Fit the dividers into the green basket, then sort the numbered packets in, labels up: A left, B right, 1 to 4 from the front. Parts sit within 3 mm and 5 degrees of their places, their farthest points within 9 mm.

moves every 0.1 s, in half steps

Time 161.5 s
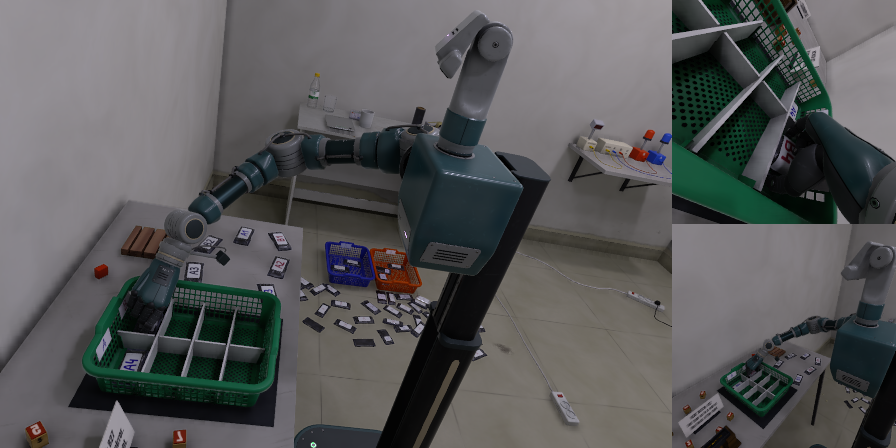C529 R434689442469595495503496400045t515506624i515588625m507543573r490541565l479539559e493613528

Rt500483499i501516499
Rt500489499i501510499
Rt500497500
hold
Rt500498500i500504499
Rt500498499i500503499
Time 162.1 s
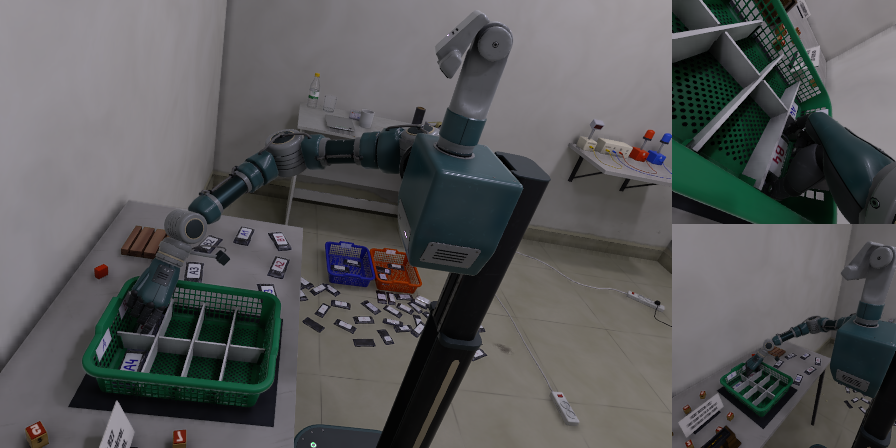C529 R434689443469595495503496400057t515498624i516596625m507543574r490541566l479539560e493613528

Rt500499499i500502499
hold
Rt499499500i499502500
R504496497i499502500
R504476497t499499500i499501500
R502452498t500501500e494470511
R502422500t500502500i500499500e491454516
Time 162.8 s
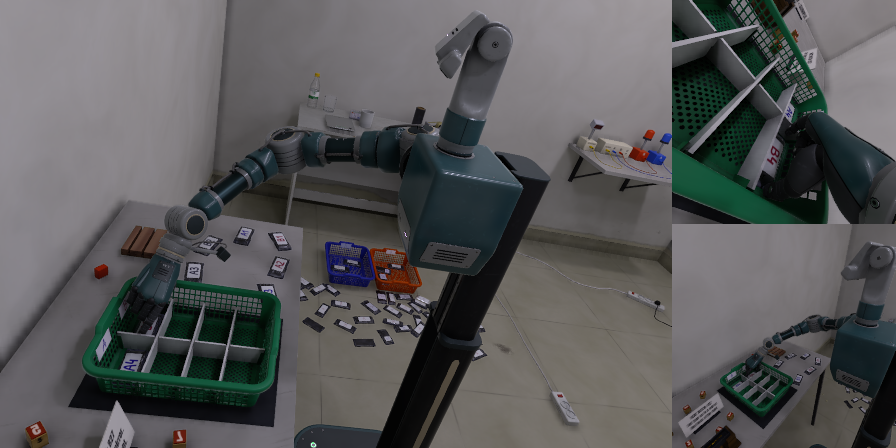C529 R434684442469595495503495400057t515498624i515596625m507543574r490541566l479539560e492610529

R503408504e494444523
R506402521500498502500i500498500e502448536
R510414545502496500500t500501500i500498500e515458552
R515442575502494500500e528474566
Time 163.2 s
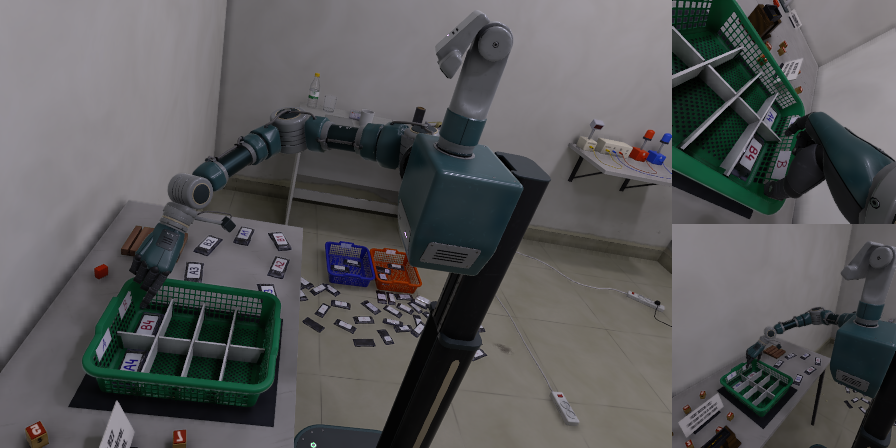C529 R435665447469595495504496400054t515500624i515594625m507543574r490541566l479539560e493599537

R519474596502492500500e539490574
R520492606502490500500e545502573
R523498608502490500500e548506569
R522504606502490500500e552508564
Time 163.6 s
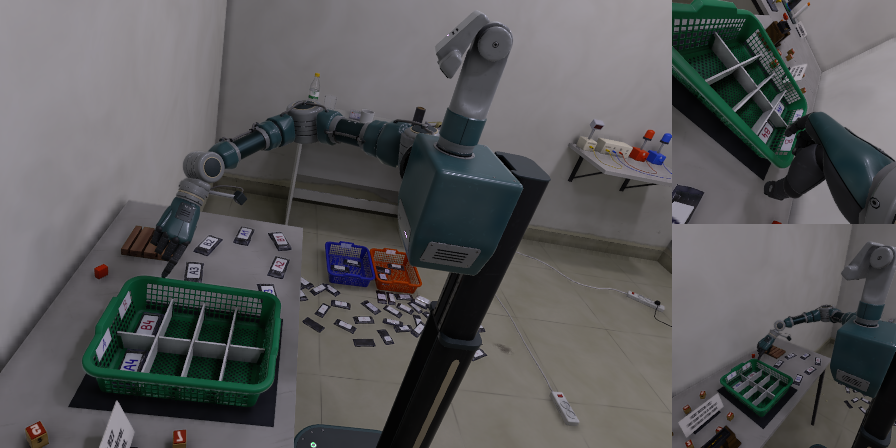C529 R439662468469595494511497401053t515500624i515594625m507543574r490541566l479539560e502597553

R522510606504490499500e553510558
R521528598504490497500e546516545
R519546588e541520536
R514566571502496500500e530528521
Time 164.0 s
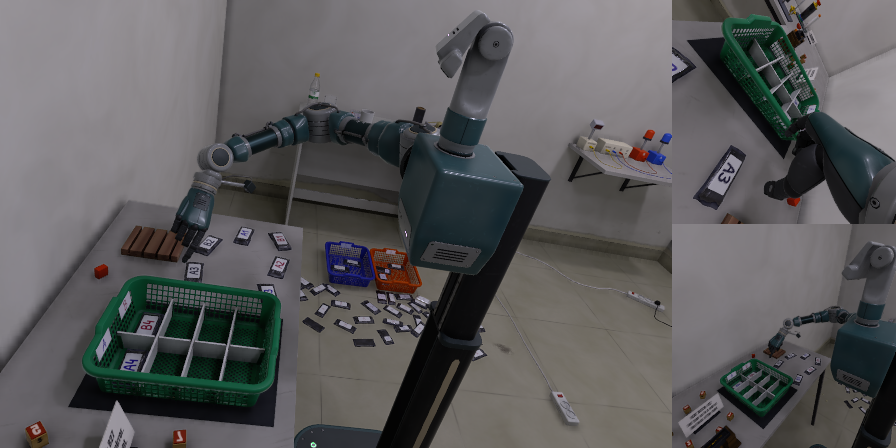C529 R443667488470595493517498401053t515500624i515594625m507543574r490541566l479539560e512600563

R511574553e522532510
R510566533500498500500e510530500
R507548517
R503524508
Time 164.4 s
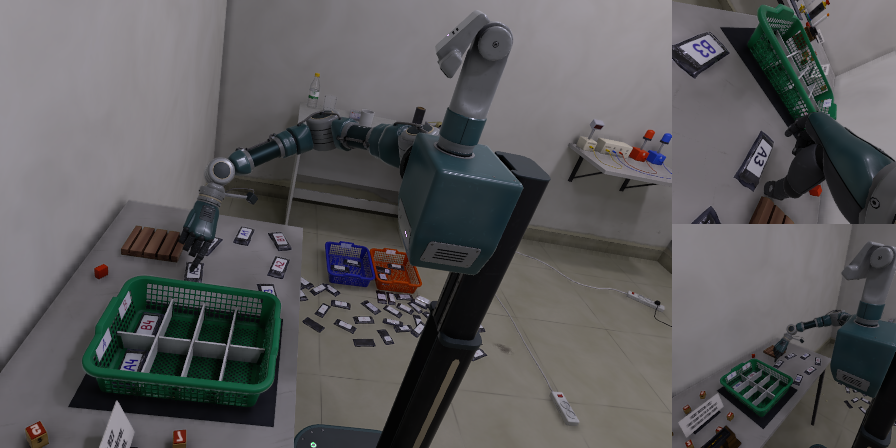C529 R444681497470595493518499402053t515500624i515594625m507543574r490541566l479539560e515606564

hold
R502498498
hold
R502500498t500498500i500501500
R504508497t500493500i500507500
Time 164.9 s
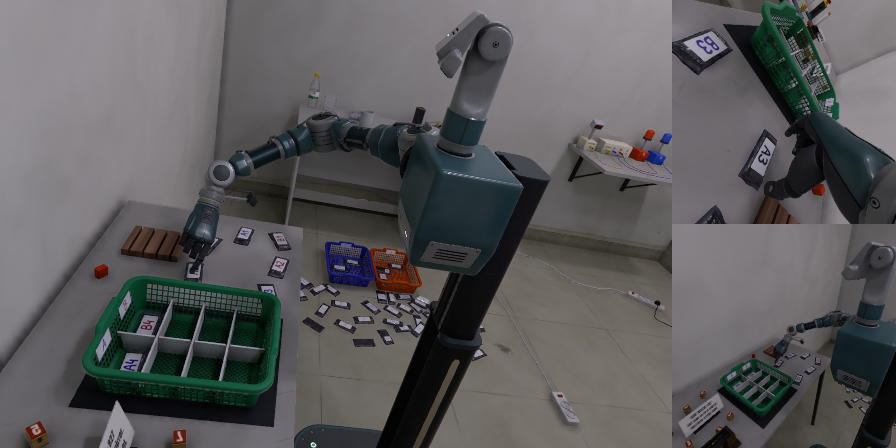C529 R444682497470595493518499402054t515500624i515594625m507543574r490541566l479539560e515606564

R506518497502502500500t500488499i500512499
R506524497
R504524497i501504499
R504524497
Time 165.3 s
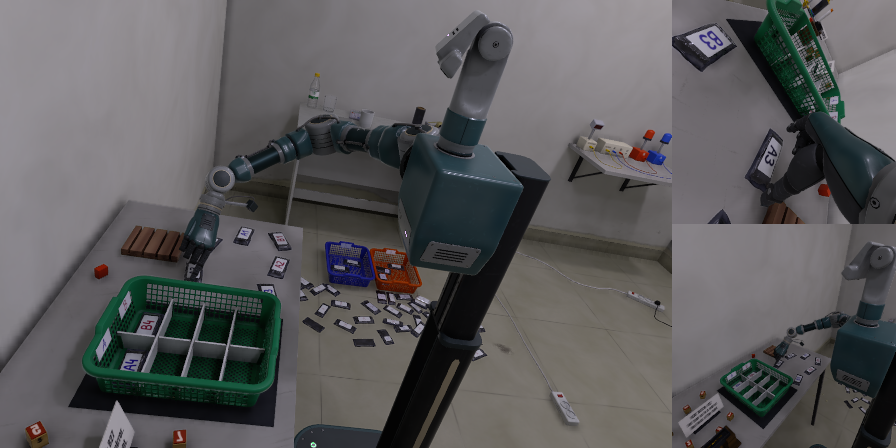C529 R445686497470595494517499401071t515488623i515604624m507543574r490541566l479539560e515608563

R504522497
R504522497
R502520498
hold
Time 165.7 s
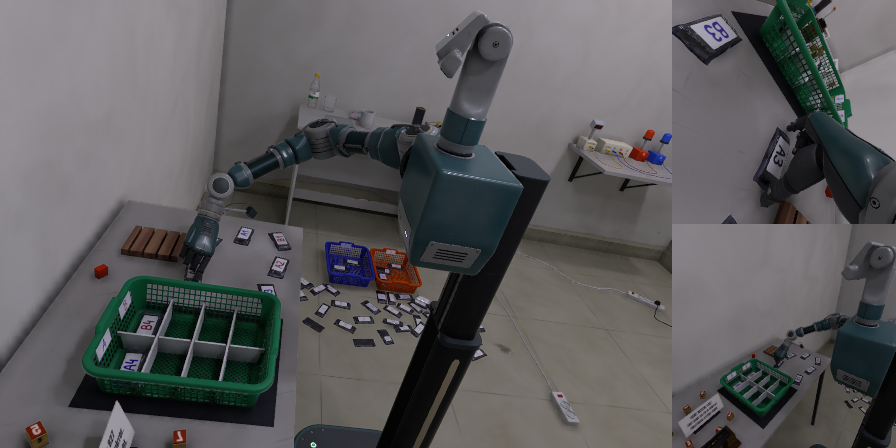C529 R445691497470595494517499401071t515488623i515606624m507543574r490541566l479539560e515611562

hold
hold
Rt500507501i500498501
Rt500512501i499492501
R502500498t500515501i500489502
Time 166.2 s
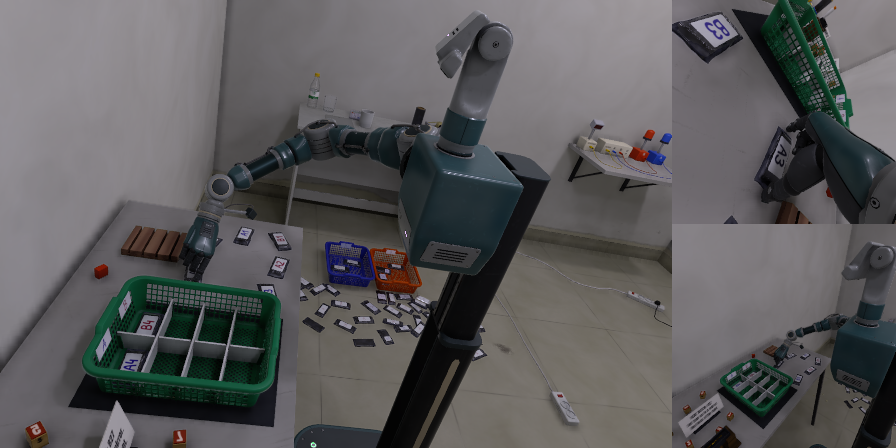C529 R445691497470595494517499401063t515495624i515602625m507543574r490541566l479539560e515611562

Rt500513500i500488500
Rt500502501i500496501
Rt500503501i500495501m500500498r500500498l500501498
Rt500503501m500500497r500500497
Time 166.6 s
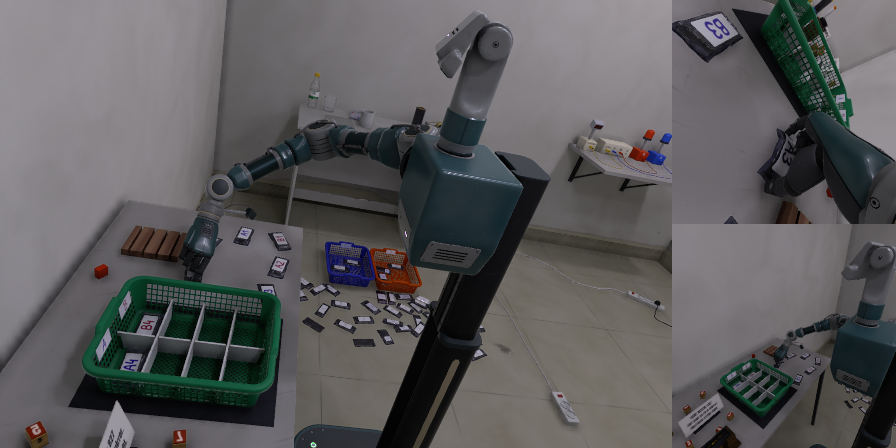C529 R445692497470595494517499401051t515502625i515594626m507543574r490541566l479539559e515611562

Rt500509500i500492501m500500497l501500497
Ri500493500m500500497r500500497l500500498
Rt500506500i500493500m500500497l500500498
R504498499t501506500i501493500m500500497r500501498l500501498
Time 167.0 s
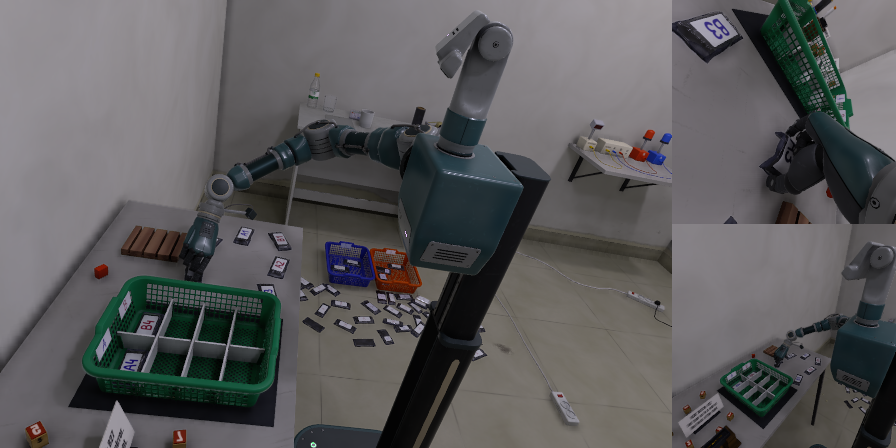C529 R445692497470595494517499401041t515510625i515587626m507543569r490541562l478540556e515611562

R504496499t501508499i501492499r499501498
Rt501509499i501491499m500501498r499501498l500501498
R502496498t500512498i501488498m500501498r500501498l500501498
R502496498t500515498i501486498m500501498r500501498
